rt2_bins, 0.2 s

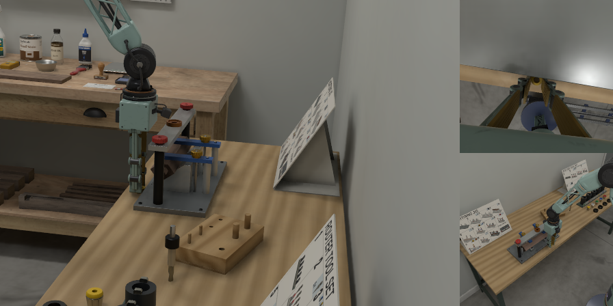R 673 -109 880, 0 0 -100, -36 -93 0, 31. Camera 386 -1909 1558, 28 91 -30, 96 -27 6

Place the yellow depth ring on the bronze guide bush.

0 128 128 140 128 128 128 255
